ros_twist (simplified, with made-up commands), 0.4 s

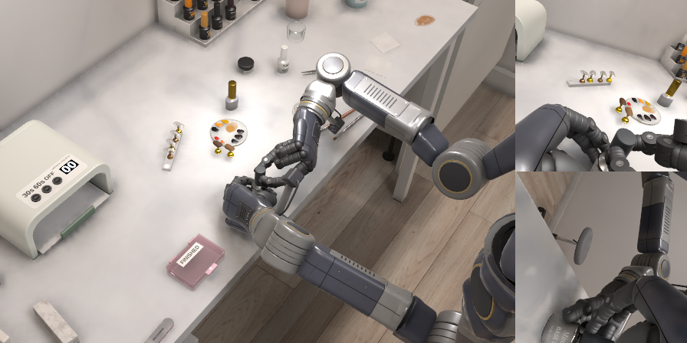R 557 43 58, 47 78 -40, -84 53 4, 13, tips 15 32 124, 25 58 126, 6 61 124, -10 43 56, -22 42 51. L 562 54 22, 21 -78 -59, -97 -26 0, 25, tips 16 -26 124, 24 -65 125, 7 -66 125, -10 -43 56, -22 -42 51. Camera 95 770 1052, 36 -55 -75, -81 -59 4

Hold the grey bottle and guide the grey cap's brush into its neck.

right_twist: {linear: {x: -0.004, y: 0.004, z: 0.000}, angular: {x: 0.00, y: 0.01, z: -0.52}}
right_gripper: {position: 0.000}
right_thumb: {thumb_x: 0.000, thumb_y: 0.000, thumb_z: 0.000}
right_index: {index_x: 0.000, index_y: 0.000, index_z: 0.000}
right_middle: {middle_x: 0.000, middle_y: 0.000, middle_z: 0.000}
right_ring: {ring_x: 0.000, ring_y: 0.000, ring_z: 0.000}
right_little: {little_x: 0.000, little_y: 0.000, little_z: 0.000}
left_twist: {linear: {x: 0.000, y: 0.000, z: 0.000}, angular: {x: 0.00, y: 0.00, z: 0.00}}
left_gripper: {position: 0.010}
left_thumb: {thumb_x: 0.000, thumb_y: 0.000, thumb_z: 0.000}
left_index: {index_x: 0.000, index_y: 0.000, index_z: 0.000}
left_middle: {middle_x: 0.000, middle_y: 0.000, middle_z: 0.000}
left_ring: {ring_x: 0.000, ring_y: 0.000, ring_z: 0.000}
left_little: {little_x: 0.000, little_y: 0.000, little_z: 0.000}
